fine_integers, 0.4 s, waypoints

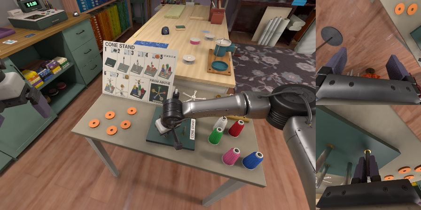R 549 -178 63, 21 3 -98, -16 99 0, 10. L 556 217 335, 0 0 -100, 0 -100 0, 94. Base. Head -20 47. Camera 235 -27 606, 64 -23 -73, -34 -94 0
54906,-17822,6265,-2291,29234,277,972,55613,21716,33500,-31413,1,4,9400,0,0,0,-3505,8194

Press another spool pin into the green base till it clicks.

54903,-17819,6365,-2288,29252,302,2472,55643,21742,33509,-31414,0,6,9400,-8,4,-3,-3475,8204
